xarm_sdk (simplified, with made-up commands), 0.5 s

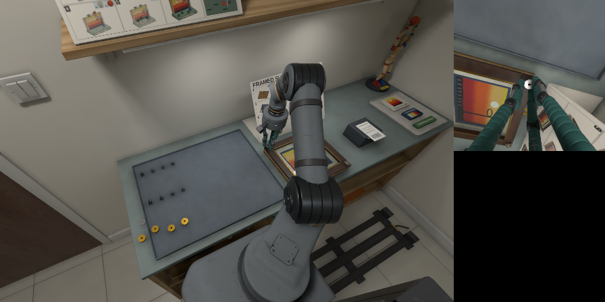R 530 -330 63, 1 -1 -100, 50 87 0, 22. Base. Head -26 50. Camera 9 136 823, 58 -28 -77, -43 -90 0
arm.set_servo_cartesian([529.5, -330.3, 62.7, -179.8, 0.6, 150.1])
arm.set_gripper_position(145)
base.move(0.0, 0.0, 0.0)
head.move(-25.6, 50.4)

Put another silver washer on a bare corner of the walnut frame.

arm.set_servo_cartesian([529.1, -330.1, 50.2, -179.9, 0.4, 150.0])
arm.set_gripper_position(87)
head.move(-25.5, 50.4)
